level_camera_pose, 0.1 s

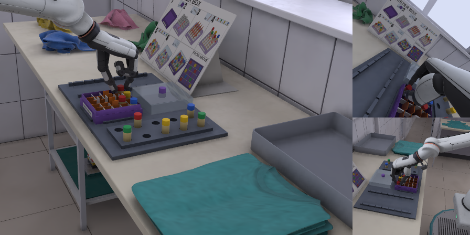R -142 532 1308, 8 99 6, 88 -10 45, 7, tips 21 48 177, 22 88 178, 9 63 98, -14 58 86, -31 57 79. Base. Camera 1460, 2 43 90, 100 -5 0
R464633577508599506588490545007t500500500i500500500m500500500r500500500l500500500 B500500500

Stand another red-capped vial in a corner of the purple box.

R464633577508599506588490545009t500499500i499503500l500500501
